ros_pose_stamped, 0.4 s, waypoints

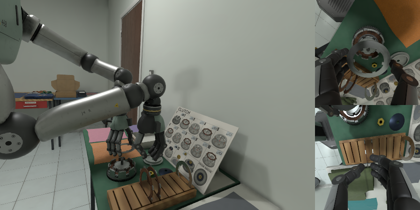R 522 -198 184, 1 3 -100, 100 -3 1, 13, tips 0 -16 145, 23 14 146, 0 14 147, -23 15 147. L 484 -11 129, 8 -10 -99, 77 63 0, 103, tips 0 63 145, 23 -53 147, 0 -57 146, -23 -53 147. Base. Camera 296 -658 458, 46 86 -19, 89 -46 7
right_pose: {position: {x: 0.5218, y: -0.1980, z: 0.1839}, orientation: {x: -0.719, y: -0.695, z: -0.015, w: 0.010}}
right_gripper: {position: 0.0127}
right_thumb: {thumb_x: 0.0000, thumb_y: -0.0160, thumb_z: 0.1446}
right_index: {index_x: 0.0230, index_y: 0.0144, index_z: 0.1463}
right_middle: {middle_x: 0.0000, middle_y: 0.0144, middle_z: 0.1471}
right_ring: {ring_x: -0.0230, ring_y: 0.0146, ring_z: 0.1471}
left_pose: {position: {x: 0.4837, y: -0.0113, z: 0.1290}, orientation: {x: 0.426, y: 0.902, z: -0.027, w: 0.056}}
left_gripper: {position: 0.1025}
left_thumb: {thumb_x: 0.0000, thumb_y: 0.0631, thumb_z: 0.1449}
left_index: {index_x: 0.0230, index_y: -0.0527, index_z: 0.1465}
left_middle: {middle_x: 0.0000, middle_y: -0.0571, middle_z: 0.1463}
left_ring: {ring_x: -0.0230, ring_y: -0.0532, ring_z: 0.1465}
base: {forward: 0.0000, left: 0.0000, turn_left: 0.000}

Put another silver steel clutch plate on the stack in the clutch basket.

right_pose: {position: {x: 0.5174, y: -0.2024, z: 0.1493}, orientation: {x: -0.705, y: -0.709, z: -0.003, w: 0.001}}
right_gripper: {position: 0.0126}
right_thumb: {thumb_x: 0.0000, thumb_y: -0.0164, thumb_z: 0.1447}
right_index: {index_x: 0.0230, index_y: 0.0145, index_z: 0.1463}
right_middle: {middle_x: 0.0000, middle_y: 0.0143, middle_z: 0.1471}
right_ring: {ring_x: -0.0230, ring_y: 0.0145, ring_z: 0.1471}
left_pose: {position: {x: 0.4790, y: -0.0084, z: 0.0791}, orientation: {x: 0.427, y: 0.904, z: -0.002, w: 0.008}}
left_gripper: {position: 0.0880}
left_thumb: {thumb_x: 0.0000, thumb_y: 0.0551, thumb_z: 0.1456}
left_index: {index_x: 0.0230, index_y: -0.0499, index_z: 0.1468}
left_middle: {middle_x: 0.0000, middle_y: -0.0507, middle_z: 0.1463}
left_ring: {ring_x: -0.0230, ring_y: -0.0501, ring_z: 0.1468}
